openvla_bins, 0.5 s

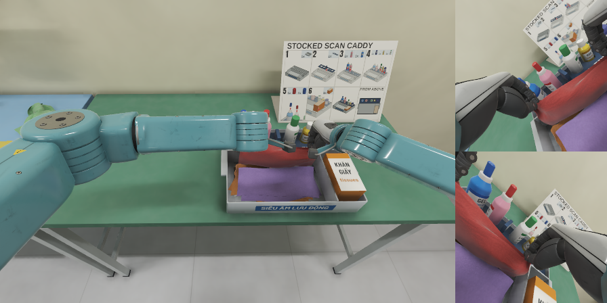R 254 -14 629, 1 50 87, 1 -87 50, 0, tips 15 48 121, 20 54 125, 3 54 125. L 56 -29 597, 1 50 87, -1 87 -50, 0, tips 15 -48 121, 23 -55 125, 4 -53 124. Base. Head 0 49. Camera 576, 0 -66 -75

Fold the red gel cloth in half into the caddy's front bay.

126 154 126 116 128 128 0 128 128 128 128 128 128 128 128 128 124 157 138 118 128 128 0 128 128 128 128 128 128 128 128 128 128 128 128 128 128
